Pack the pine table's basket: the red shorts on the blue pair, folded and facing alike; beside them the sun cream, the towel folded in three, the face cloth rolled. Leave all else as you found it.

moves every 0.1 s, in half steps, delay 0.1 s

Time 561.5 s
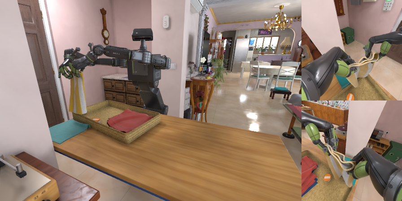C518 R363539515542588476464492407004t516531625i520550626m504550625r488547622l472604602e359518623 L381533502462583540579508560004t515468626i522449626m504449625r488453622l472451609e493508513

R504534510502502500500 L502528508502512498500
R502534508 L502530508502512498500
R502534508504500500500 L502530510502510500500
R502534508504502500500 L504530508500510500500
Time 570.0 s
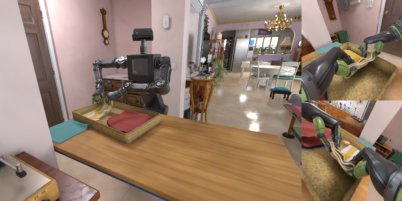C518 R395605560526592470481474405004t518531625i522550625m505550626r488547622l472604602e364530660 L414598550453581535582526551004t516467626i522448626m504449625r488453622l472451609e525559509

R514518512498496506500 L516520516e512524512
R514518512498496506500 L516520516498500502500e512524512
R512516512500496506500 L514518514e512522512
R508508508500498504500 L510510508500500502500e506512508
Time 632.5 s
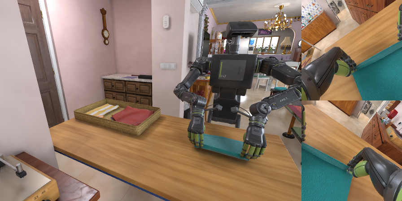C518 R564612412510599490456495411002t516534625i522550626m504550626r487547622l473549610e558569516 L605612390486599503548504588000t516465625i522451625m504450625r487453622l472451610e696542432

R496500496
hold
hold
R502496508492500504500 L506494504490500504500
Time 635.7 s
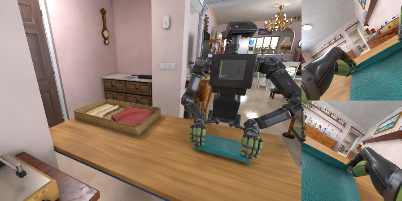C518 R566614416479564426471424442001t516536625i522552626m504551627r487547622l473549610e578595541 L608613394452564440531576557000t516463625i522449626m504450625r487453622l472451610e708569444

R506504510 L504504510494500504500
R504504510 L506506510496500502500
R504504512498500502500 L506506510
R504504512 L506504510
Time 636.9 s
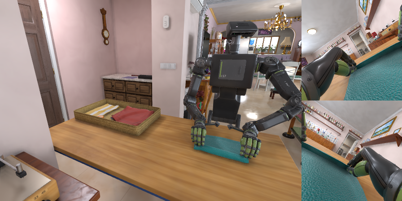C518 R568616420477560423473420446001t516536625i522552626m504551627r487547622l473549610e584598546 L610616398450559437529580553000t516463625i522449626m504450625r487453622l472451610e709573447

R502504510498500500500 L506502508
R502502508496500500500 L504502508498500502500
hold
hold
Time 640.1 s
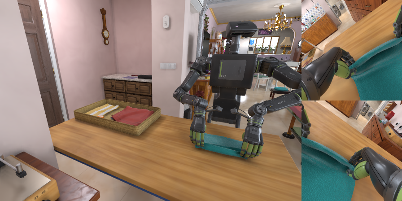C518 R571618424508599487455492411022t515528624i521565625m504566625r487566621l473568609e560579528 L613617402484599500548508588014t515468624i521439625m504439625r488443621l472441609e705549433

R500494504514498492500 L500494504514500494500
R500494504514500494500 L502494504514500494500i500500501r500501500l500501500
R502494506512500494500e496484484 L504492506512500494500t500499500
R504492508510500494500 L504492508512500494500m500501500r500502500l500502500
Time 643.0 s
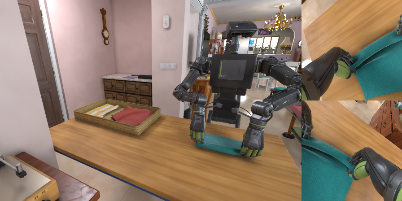C518 R573616429520598508456516411022t515528624i521565625m504566625r487566621l473568609e558574523 L615616406507590542544459580020t515471625i521436626m504437625r488435621l472433609e692543433

L496498494m500498501
L498498492
L498498492
L498498494
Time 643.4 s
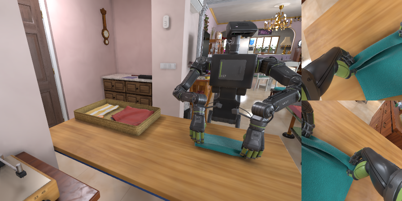C518 R572616429520598508456516411022t515528624i521565625m504566625r487566621l473568609e558574523 L614617404507590542544459580020t515471625i521436626m504436625r488435621l472433609e691544433

L498498496
hold
hold
hold
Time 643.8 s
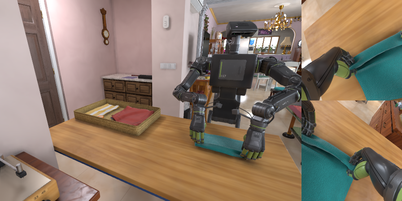C518 R573616429520598508456516411022t515528624i521565625m504566625r487566621l473568609e558574523 L614617403507590542544459580020t515471625i521436626m504436625r488435621l472433609e689544433

hold
L502492504496500502500
R500498502500500502500 L502488506494500504500
R502498504 L504488510492500504500
R504496504502500500500 L506492512494500504500m500501500
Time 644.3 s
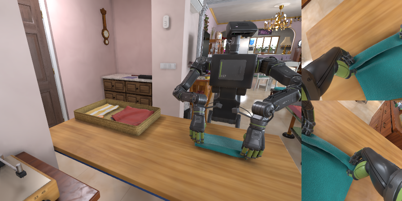C518 R572616429519598508456516411022t515528624i521565625m504566625r487566621l473568609e558574523 L614615404506592539544462581021t515471625i521436626m504434626r488435621l472433609e691543433

R502496506 L506494514494500504500
R502496506 L508494514494500502500
R504498508502500498500 L508494516494500502500
R506498510 L510494516494500504500
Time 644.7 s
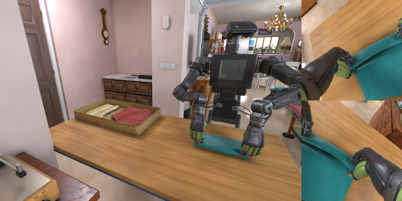C518 R573615430520598509456517412022t515528624i521565625m504566625r487566621l473568609e558574523 L615614406504594535545467583020t515471625i521436626m504435626r488435621l472433609e696542432

R506496512502500500500 L510496518494500504500
R506496512502500500500 L510496520494500504500e518494498
R506496512502500498500 L508496520494500502500
R504496512502500498500 L508496518496500502500
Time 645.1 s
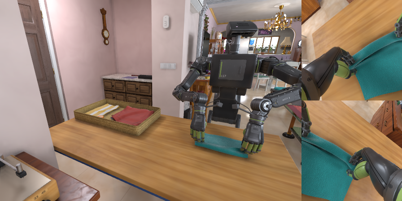C518 R574615432520597511457519412022t515528624i521565625m504566625r487566621l473568609e558575524 L617614410501595531546473584020t515471625i521436626m504435626r488435621l472433609e701542431

R504498512 L508496518496500502500
R506498512502500500500 L508496516496500502500
L506498510
hold
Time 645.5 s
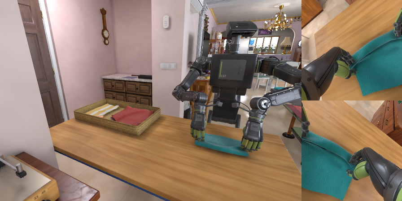C518 R575615435521597512457520412022t515528624i521565625m504566625r487566621l473568609e557575525 L618614413499596528546476585020t515471625i521436626m504435626r488435621l472433609e704541431

R502498502
hold
R502496502
R500490504
R500482504
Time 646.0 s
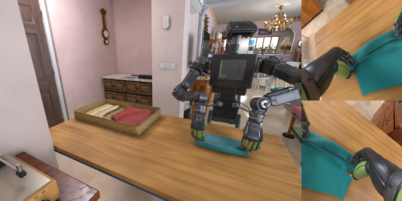C518 R575615435521597512457520412022t515528624i521565625m504566625r487566621l473568609e557575525 L618614413499596528546476585020t515471625i521436626m504435626r488435621l472433609e704541431

R502478504
R502478502
R500480498492496504500
R500480494482492508500
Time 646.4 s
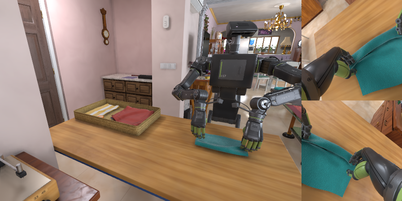C518 R575611435521597511457519412022t515528624i521565625m504566625r487566621l473568609e557574525 L618614413499596528546476585020t515471625i521436626m504435626r488435621l472433609e704541431

R502480492478488510500
R500478492476488512500
R500480492478488512500
R500482492478488512500
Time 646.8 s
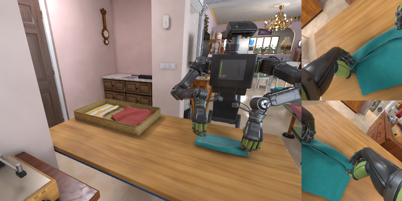C518 R575607432512599497464501407022t515528624i521565625m504566625r487566621l473568609e555575528 L618614413499596528546476585020t515471625i521436626m504435626r488435621l472433609e704541431

R502484492478490510500
R502490492480490510500
R500492490480490510500
R502490490480490510500
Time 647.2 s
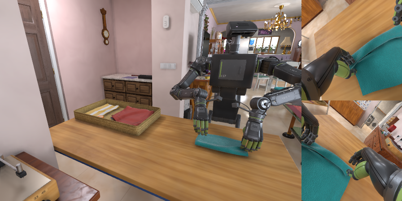C518 R575604429504598482472484405022t515528624i521565625m504566625r487566621l473568609e554576532 L618614413499596528546476585020t515471625i521436626m504435626r488435621l472433609e704541431

R504490492480490510500
R502492492480490510500
R502492490480488510500
R502492490478488510500
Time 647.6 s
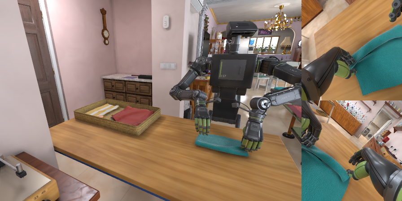C518 R575602426499595468481468407022t515528624i521565625m504566625r487566621l473568609e554577536 L618614413499596528546476585020t515471625i521436626m504435626r488435621l472433609e704541431

R502492490478490510500
R502492492482492508500e498502510
R502494496488494504500
R500496500
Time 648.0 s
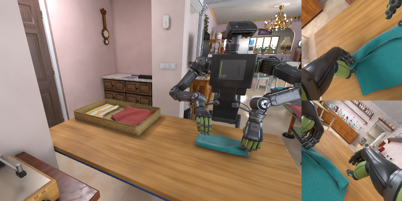C518 R575601424496589454490454412022t515528624i521565625m504566625r487566621l473568609e554579539 L618614413499596528546476585020t515471625i521436626m504435626r488435621l472433609e704541431

hold
hold
Ri500501500
Rt515505500i501513501m500505502r500501501
Rt539524492i502536498m500522505r499513503l498505500
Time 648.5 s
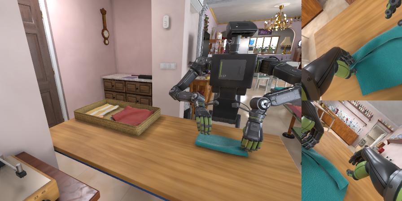C518 R575601424496588453491453412023t515528624i521566625m504566625r487566621l473568609e553579540 L618614413499596528546476585020t515471625i521436626m504435626r488435621l472433609e704541431

Rt549542477i504560486m500554500r498534502l495516499
Rt536556461i504559475m500576479r496561488l489539489
Rt504557455i503539477m500562473r496564473l490543483
Rt490537471i502519484l493533482
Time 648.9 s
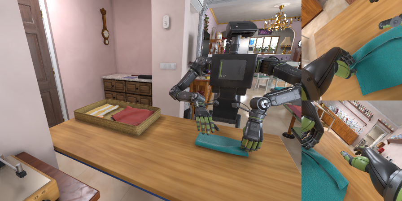C518 R575601424496588453491453412041t571576596i525630609m504633619r484614619l465595605e553579540 L618614413499596528546476585020t515471625i521436626m504435626r488435621l472433609e704541431

Rt486518487i501508492l498515488
Rt492504499i501504495m501504496r500505495l499506494
Rt509496499r500501500l500503497
Rt510496499i500501499m500501499l499504496
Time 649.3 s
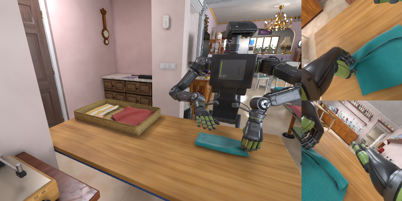C518 R575601424496588453491453412030t557603575i527642597m504653602r482644598l461619589e553579540 L618614413499596528546476585020t515471625i521436626m504435626r488435621l472433609e704541431

Rt512494499i500500501m500501499r500501500
Rt510495499
Rt511494498i499500500m500501499r500501498l500501499
Rt512493498i500500499m500502497r500502498
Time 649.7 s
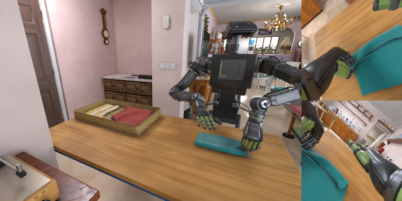C518 R575601424496588453491453412037t571597573i527643598m504655601r482645597l460623586e553579540 L618614413499596528546476585020t515471625i521436626m504435626r488435621l472433609e704541431

Rt510493498r500501498l500501499
Rt508495498r500499501l500501498
Rt506495499i500500501r500499501l500501498
Rt505496500i500499501m500502497r500499501
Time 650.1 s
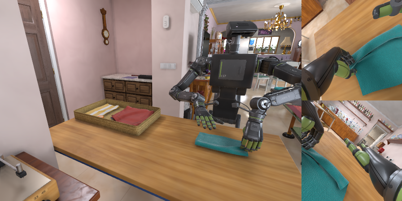C518 R575601424496588453491453412045t583589571i527643597m504654601r482645597l460624584e553579540 L618614413499596528546476585020t515471625i521436626m504435626r488435621l472433609e704541431

Rt508494498i500500501l500499501
Rt508493497i500500499m500502497
Rt507494497i500501499m500502497
Rt508492497m500502497 L500496502
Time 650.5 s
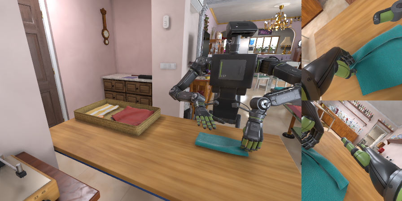C518 R575601424496588453491453412051t591582569i527643597m504654602r482645597l460623585e553579540 L618614413499596528546476585020t515471625i521436626m504435626r488435621l472433609e704541431

Rt509491497m500502497 L502488504
Rt508491498m500502497 L502480504
Rt507492497m500502497 L502478504
Rt506493497m500502497 L502478504498500502500
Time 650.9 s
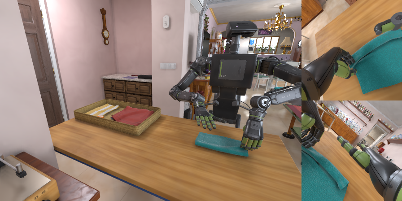C518 R575601424496588453491453412061t601572566i527644597m504653603r482645597l460623585e553579540 L619611413499596528546476585020t515471625i521436626m504435626r488435621l472433609e705540431

Rt505493497m500502497 L502478502492504506500
Rt505493497m500502497 L500478498484510512500
Rt504494498m500502497 L498480498480512514500
Rt504494498m500502497 L500482496480512514500
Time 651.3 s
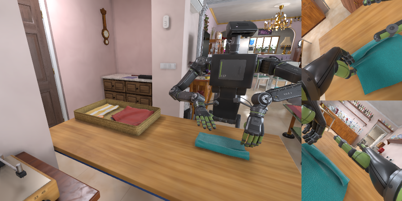C518 R575601424496588453491453412069t607564562i527644597m504651605r482645597l460623585e553579540 L618607413495598520551486585020t515471625i521436626m504436626r488435621l472433609e708539431

Rt504494497m500502497 L500482496480512514500
Rt504493497m500502497 L500482498480512514500e522498502
Rt504493497m500502497 L498486502480512514500
Rt504492497m500502497 L498492502482512514500
